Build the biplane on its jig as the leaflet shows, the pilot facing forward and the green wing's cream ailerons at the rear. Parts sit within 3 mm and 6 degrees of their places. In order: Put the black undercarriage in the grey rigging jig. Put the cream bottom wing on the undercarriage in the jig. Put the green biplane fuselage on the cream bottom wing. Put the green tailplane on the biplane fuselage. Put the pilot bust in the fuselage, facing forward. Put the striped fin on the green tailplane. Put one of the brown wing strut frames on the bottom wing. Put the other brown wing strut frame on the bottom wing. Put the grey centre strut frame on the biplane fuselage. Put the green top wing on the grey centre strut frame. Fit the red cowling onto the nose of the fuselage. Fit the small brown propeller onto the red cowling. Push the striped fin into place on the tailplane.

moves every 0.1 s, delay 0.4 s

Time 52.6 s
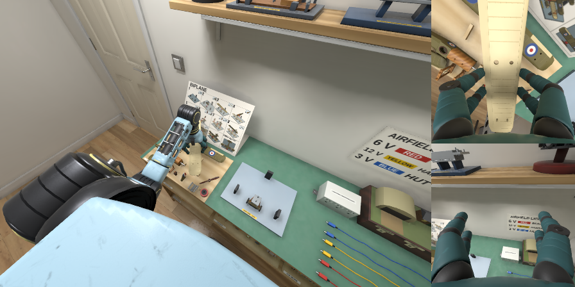C552 R617535270536529588592505461112t519434631i519566631m481566631r481434631e609584184 L477648357500600502600500501052t519532631i519464631m481463631r481532631e443614291 E533552

L514495487500524500500
L514497486500523499500
L515498486500523499500
L515499486500523499500
L516500486500524500500
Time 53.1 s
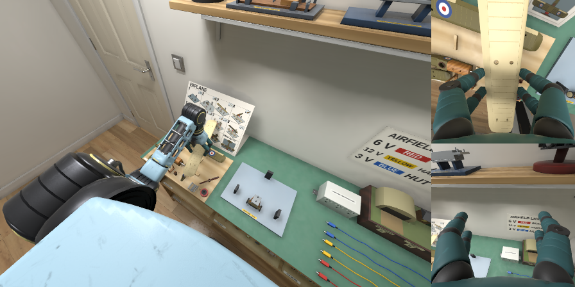C552 R617535270536529588592505461112t519434631i519566631m481566631r481434631e609584184 L483644352501600501594500465052t519532631i519464631m481463631r481532631e440613292 E533552

L516501486500524500500
L516501485500524499500
L516501485500524499500
L517502485500524499500
L517502485500524499500
